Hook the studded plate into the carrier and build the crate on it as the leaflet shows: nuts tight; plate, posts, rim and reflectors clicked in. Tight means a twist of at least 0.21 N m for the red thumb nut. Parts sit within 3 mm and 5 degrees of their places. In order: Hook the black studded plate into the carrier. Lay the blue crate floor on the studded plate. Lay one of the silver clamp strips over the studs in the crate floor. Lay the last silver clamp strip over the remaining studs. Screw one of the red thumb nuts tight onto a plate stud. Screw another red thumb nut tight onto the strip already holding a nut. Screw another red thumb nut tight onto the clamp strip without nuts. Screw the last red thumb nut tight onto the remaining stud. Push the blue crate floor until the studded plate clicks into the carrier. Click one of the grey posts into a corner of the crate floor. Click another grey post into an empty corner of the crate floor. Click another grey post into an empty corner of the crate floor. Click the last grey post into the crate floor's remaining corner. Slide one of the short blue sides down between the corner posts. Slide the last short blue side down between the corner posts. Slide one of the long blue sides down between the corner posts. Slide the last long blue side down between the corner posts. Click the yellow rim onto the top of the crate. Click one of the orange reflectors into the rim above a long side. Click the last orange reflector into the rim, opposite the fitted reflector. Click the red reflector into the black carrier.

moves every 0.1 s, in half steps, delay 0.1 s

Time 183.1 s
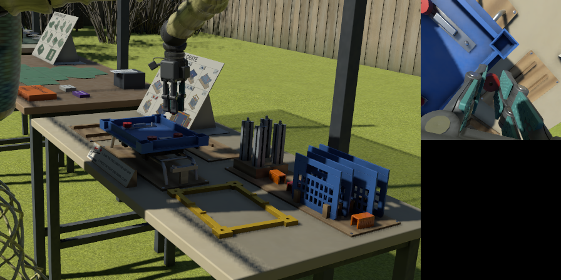C515 R471597699500600500549500587023e502495592

R450486480497466501500
R455492482499464502500
R459502483499464502500
R465510485500466500500e499506502
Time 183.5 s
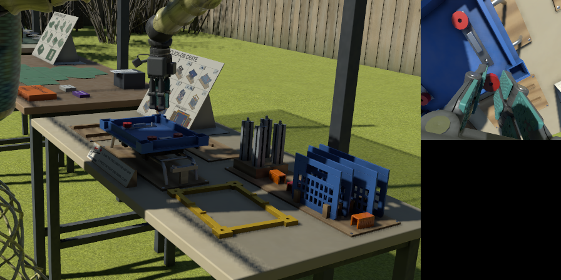C515 R460594695500600500523500597023e502492591

R476530491500474500500e499518508
R487544495499482502500e501528509
R494532498499490502500e500518506
R500510500500496500500e499504502
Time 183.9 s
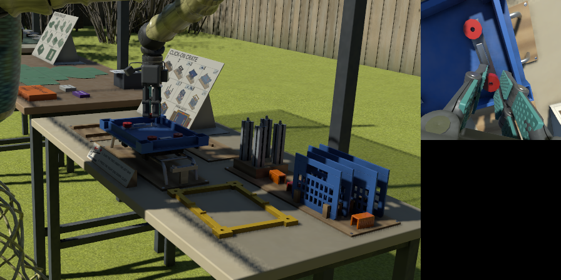C515 R455601693499600499505501600023e502495592

Re499500502
hold
R499502502
R500506500
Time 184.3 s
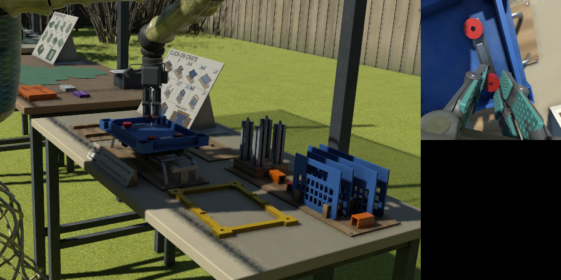C515 R455602693500600500504500600023e502496592

R500508500502500501500
R500510500
R500512500
R500510500
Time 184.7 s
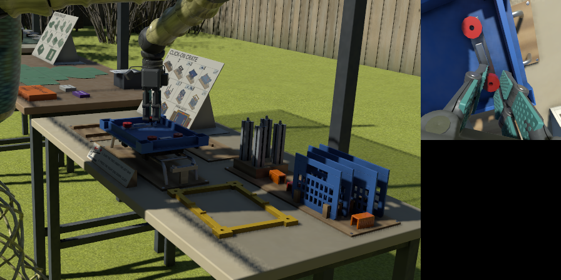C515 R456603693499600501504500600023e502497592

R500506500
hold
hold
R500502500500544500500e501508498
R500502500500588500500e501510498
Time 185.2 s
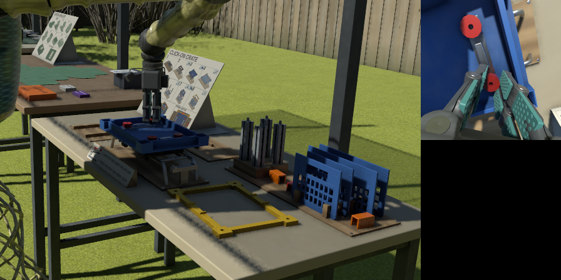C515 R456605693499600501504499600023e502497592

R500500500500602500500e500508500
R500500500500602500500e503508499
R500500500500604500500e501508498
R500500500500604500500e501506498
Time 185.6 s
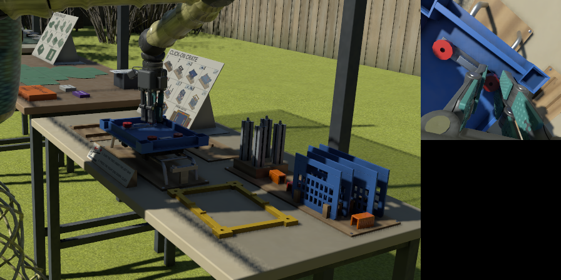C515 R456605693499600500569500573023e502499592

R500500500502604501500e502506494
R498500499502602501500e501504498
R498500499500602500500e501508498
R498500499500602500500e501508496
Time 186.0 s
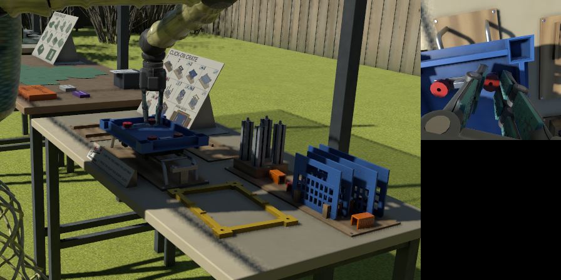C515 R456605693499600500600501503023e503500591

R498500499500602500500e501506496
R497500501500604500500e501506498
R497500501502604501500e501504496
R497500501502604501500e502508494
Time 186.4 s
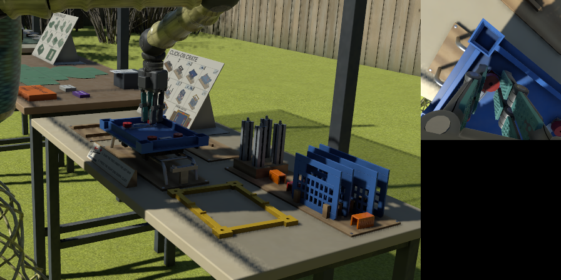C515 R456605693499600500573501431023e503502591

R497500501500602500500e501510498
R497500501502602501500e503506492
R497500501502604501500e499508496
R497500501500604500500e501508496
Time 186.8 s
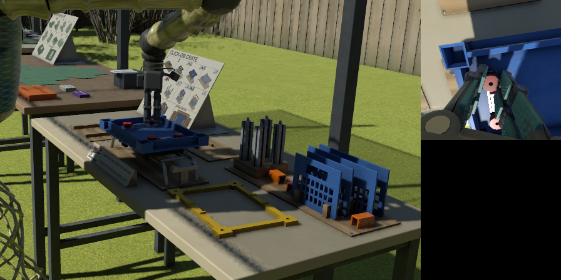C515 R456605693498600501503501400023e503503590

R497500501502604501500e500512494
R497500501502596501500e501506496
R497500501502560501500
hold
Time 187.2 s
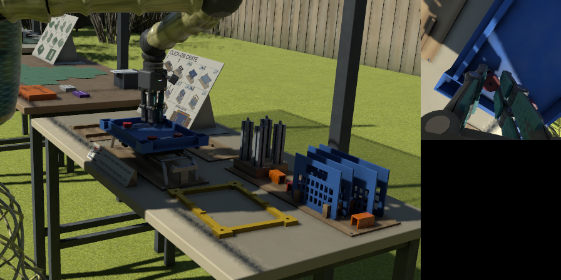C515 R456605693499600501433499426023e503505589

hold
R497500501500500500500
hold
hold
